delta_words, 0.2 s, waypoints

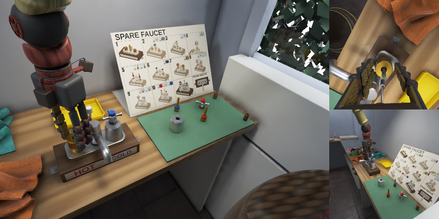R -200 386 351, 0 100 1, -92 0 39, 50. Camera 1350, 5 62 78, 100 -9 0

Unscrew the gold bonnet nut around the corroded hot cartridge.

R away 1 cw 11 open 5
